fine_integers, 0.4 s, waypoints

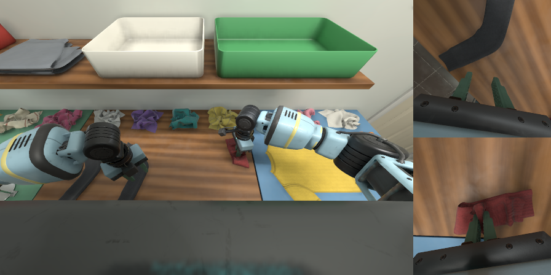R 467 -143 807, -10 0 -99, 98 17 -10, 7. L 340 248 881, 0 0 -100, 65 -76 0, 41. Base. Head 0 54. Camera 155 0 1363, 58 0 -81, 0 -100 0
46708,-14312,80745,-19698,-23440,1016,725,33986,24768,88108,29476,10835,-15,4134,0,0,0,16,9491

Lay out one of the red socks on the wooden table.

46734,-14321,80991,-19763,-23520,883,2218,34013,24771,88124,29476,10834,-14,4134,-2,1,0,6,9482
